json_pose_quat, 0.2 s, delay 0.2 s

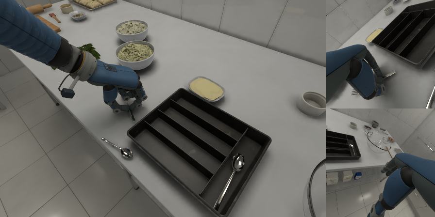R 598 43 238, 0 0 -100, 100 0 0, 154, tips 26 -17 196, 37 167 199, 7 168 200, -22 168 194. L 613 605 9, 0 0 -100, -92 -39 0, 0, tips 29 -61 176, 34 -86 178, 11 -70 110, -18 -66 97. Camera 743 155 521, 0 65 -76, 100 -4 -3
{"right": {"position": [0.598, 0.043, 0.238], "rotation": [0.000, 0.706, 0.708, -0.002], "gripper": 0.154, "thumb": [0.026, -0.017, 0.196], "index": [0.037, 0.167, 0.199], "middle": [0.007, 0.168, 0.200], "ring": [-0.022, 0.168, 0.194]}, "left": {"position": [0.613, 0.605, 0.009], "rotation": [0.000, 0.833, -0.553, 0.003], "gripper": 0.000, "thumb": [0.029, -0.061, 0.176], "index": [0.034, -0.086, 0.178], "middle": [0.011, -0.070, 0.110], "ring": [-0.018, -0.066, 0.097]}}

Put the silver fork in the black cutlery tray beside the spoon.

{"right": {"rotation": [0.000, 0.707, 0.708, -0.001]}, "left": {"position": [0.614, 0.605, 0.051], "thumb": [0.030, -0.063, 0.175], "index": [0.034, -0.084, 0.178], "middle": [0.011, -0.071, 0.107], "ring": [-0.018, -0.066, 0.095]}}
